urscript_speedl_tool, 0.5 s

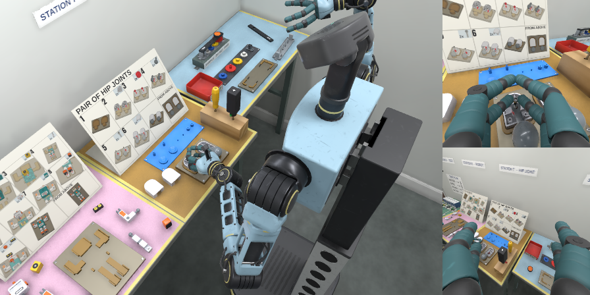R 213 635 1045, -95 29 8, 6 -7 100, 112, tips 19 -66 131, 19 66 131, -19 66 131, -19 -66 131. L -101 1063 811, -58 34 74, 79 0 62, 0, tips 19 5 130, 19 -8 131, -19 -12 131, -19 10 131. Base. Camera 1155, 0 79 62, 100 0 0

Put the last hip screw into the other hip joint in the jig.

speedl(in_tool([0.000, 0.000, 0.000, 0.00, 0.00, 0.00]), a=5) # right
rq_move(0) # right
set_thumb([0.000, 0.000, 0.000]) # right
set_index([0.000, 0.000, 0.000]) # right
set_middle([0.000, 0.000, 0.000]) # right
set_ring([0.000, 0.000, 0.000]) # right
speedl(in_tool([-0.026, 0.001, 0.010, 0.00, 0.00, 0.00]), a=5) # left
rq_move(255) # left
set_thumb([0.000, 0.005, -0.001]) # left
set_index([0.000, -0.002, 0.000]) # left
set_middle([0.000, 0.000, 0.003]) # left
set_ring([0.000, 0.002, 0.000]) # left
set_base([0.000, 0.000, 0.000])
